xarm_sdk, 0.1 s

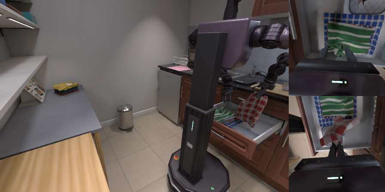R 319 -190 942, -3 22 -98, 99 -13 -6, 5. L 406 49 795, 7 -18 -98, -99 14 -10, 54. Base. Camera -905 -472 1356, 53 76 -39, 82 -58 -2
right.set_servo_cartesian([319.4, -189.6, 942.0, -176.7, -12.3, 81.7])
right.set_gripper_position(36)
left.set_servo_cartesian([405.9, 48.6, 794.8, -174.2, -9.6, -98.8])
left.set_gripper_position(421)
base.move(0.0, 0.0, 0.0)

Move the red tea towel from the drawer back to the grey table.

right.set_servo_cartesian([319.5, -189.8, 942.0, -176.6, -12.2, 81.7])
right.set_gripper_position(0)
left.set_servo_cartesian([413.1, 41.2, 777.5, -174.2, -9.3, -98.5])
base.move(0.1, 0.0, 0.0)
